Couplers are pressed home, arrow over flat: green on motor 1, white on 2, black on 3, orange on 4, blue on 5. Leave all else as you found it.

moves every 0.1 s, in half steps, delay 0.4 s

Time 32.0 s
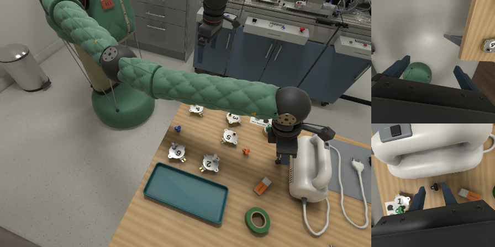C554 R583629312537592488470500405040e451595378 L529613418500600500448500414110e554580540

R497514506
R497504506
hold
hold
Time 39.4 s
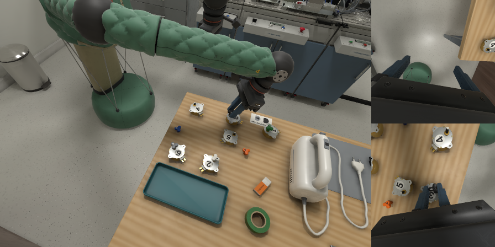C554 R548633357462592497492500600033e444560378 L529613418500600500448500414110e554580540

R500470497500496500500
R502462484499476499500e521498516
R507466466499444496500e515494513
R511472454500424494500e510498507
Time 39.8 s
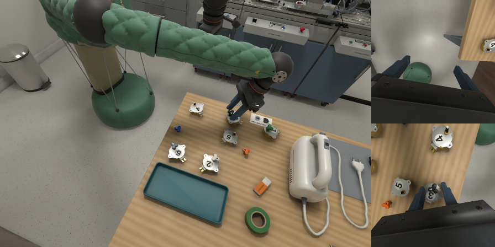C554 R549632357462592497492499600040e444560378 L529613418500600500448500414110e554580540

R513484447502418496500e503510500
R514494442504414496500e499518493
R514496442504416496500e492520488
R511494442504416496500e488522484
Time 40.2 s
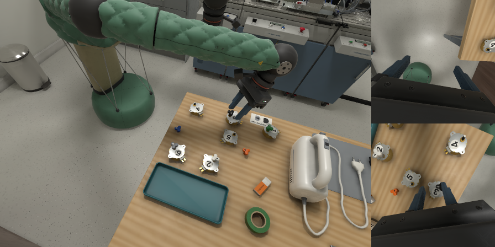C554 R550626350468593485457500590040e443555378 L529613418500600500448500414110e554580540

R513494444504414496500e486526483
R513498444504414496500e491532481
R514500442504416499500e495540486
R513504449504426499500e505542490
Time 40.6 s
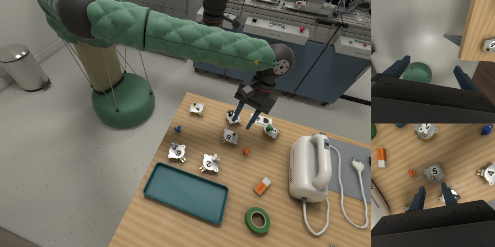C554 R553626337485595472412499547040e437556374 L529613418500600500448500414110e554580539

R511508459504434499500
R506508475503450500500
R502510490501466501500
R500506500500482500500
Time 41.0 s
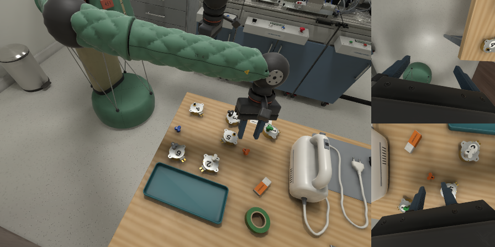C554 R557627324504596473401500487040e431560369 L529613418500600500448500414110e554580540

hold
R497496503
hold
hold
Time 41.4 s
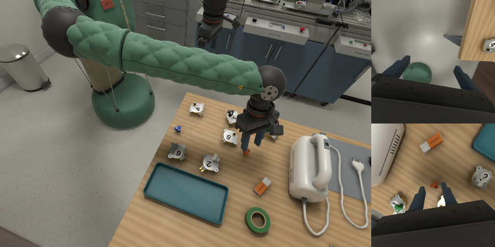C554 R558629320510597476408500460040e429564367 L529613418500600500448500414110e554580540

R500502503
R498514504
R497524503
R497532503
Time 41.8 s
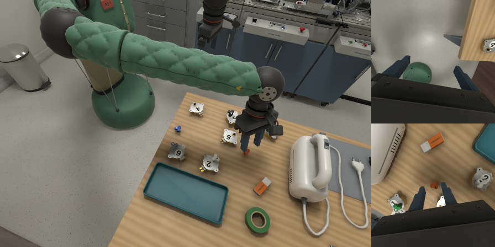C554 R558629320511597476408500460040e428564367 L529613418500600500448500414110e554580540

R497530503e530528508
R499520501
R500506503
hold
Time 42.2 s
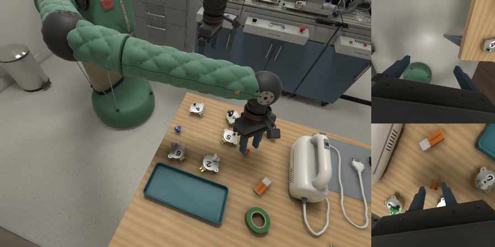C554 R558635320511597476408500460040e429567366 L529613418500600500448500414110e554580540

hold
R498494504500500500460
hold
hold
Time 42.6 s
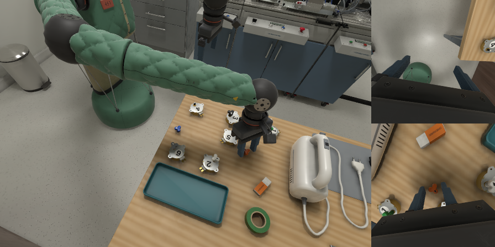C554 R558638320511597476408500460040e429567366 L529613418500600500448500414110e554580540

R499496501
hold
hold
hold
hold
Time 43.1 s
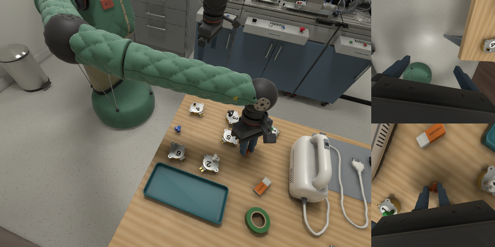C554 R558638320511597476408500460021e429567366 L529613418500600500448500414110e554580540

R498480504500496500500
R498464504500488500500
R494448508500462500500
R488442517500438500500e480500491
R475446529500424500500e465496484
R465458542500420500500e457504478
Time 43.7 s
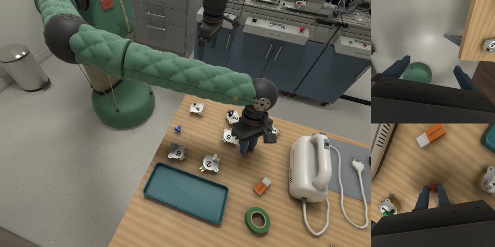C554 R558636320511597477409500458021e428566366 L529613418500600500448500414110e554580540

R462472550500418500500e453518476
R459486553500420500500e460526478
R456496555501420501500e462530481
R455498557501420501500e468528484
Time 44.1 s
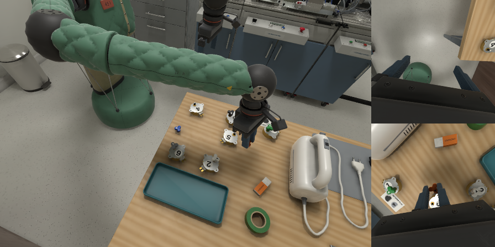C554 R554626325520597484439500421021e416563361 L529613418500600500448500414110e554580540

R453498558501418501500e473528487
R455496557501420501500e482528490
R455498557501418501500e486530491
R456498555501420501500e492526494
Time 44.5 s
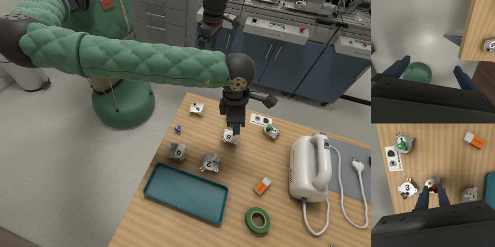C554 R545623336526597498495499400021e403566355 L529613418500600500448500414110e554580540

R455500554501420501500e496524496
R455498554501420501500e503522497
R455498554501420501500e504518499
R455498554500418500500e506512500
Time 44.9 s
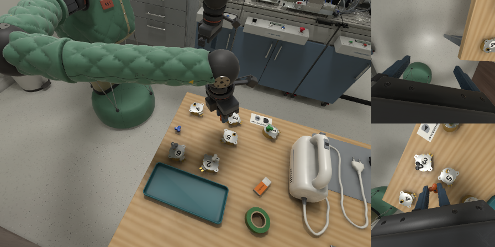C554 R535623347522597513553500415021e395570353 L529613418500600500448500414110e554580540

R456500553500420500500
R458502551501422501500
R466506543500436503500
R472512535500448503500e518512502
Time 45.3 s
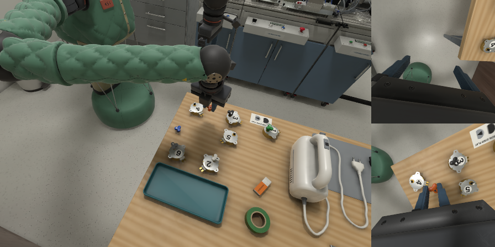C554 R525623358511597524592500461021e392572352 L529613418500600500448500414110e554580540

R482514522500466500500e516508502
R491516511500482500500
hold
R500500503
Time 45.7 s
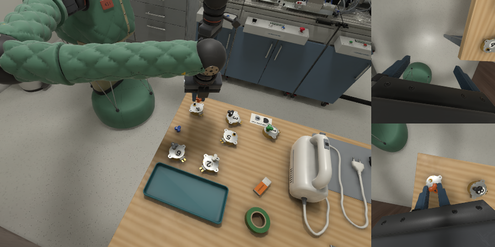C554 R517625368496597525599500513021e392574351 L529613418500600500448500414110e554580540

hold
R500496503
hold
hold
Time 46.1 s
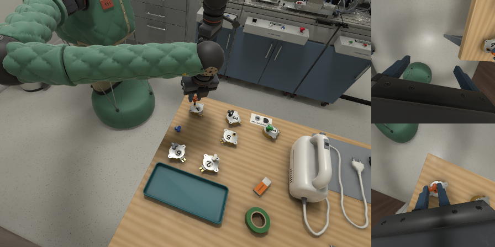C554 R515628369493597525597500525021e392574351 L529613418500600500448500414110e554580540

hold
R501496501
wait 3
R498498504
R498502504
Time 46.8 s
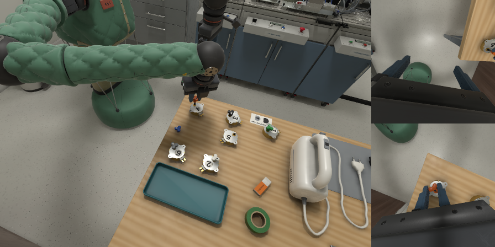C554 R516628369493597525597500525021e392574351 L529613418500600500448500414110e554580540

R500506503500502500500
R501506501500508500500
R501502501500506500500
R498500504500496500500
R498500504500490500500
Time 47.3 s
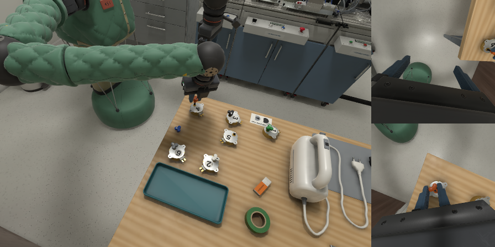C554 R516629370493597525597500525021e392575351 L529613418500600500448500414110e554580540

R497498503500490500500
R499500501
R499504501499502499500
R500508503499506499500
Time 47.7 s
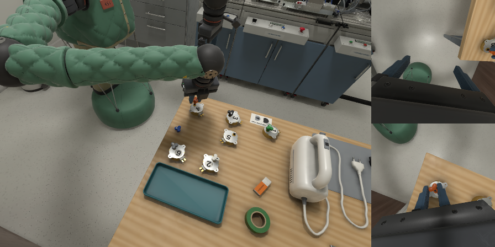C554 R516630370493596525597501526021e393576351 L529613418500600500448500414110e554580540

R500510503
R500512503
R500514503
R500516503
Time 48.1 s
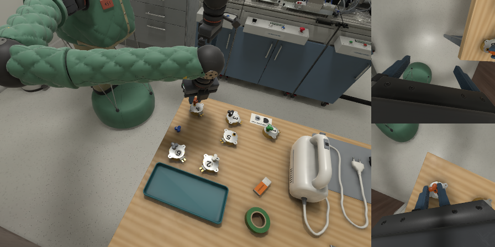C554 R516631370493597525597500526021e392576351 L529613418500600500448500414110e554580540

R500516503
R500506503
R500502503
R500498503e514498503
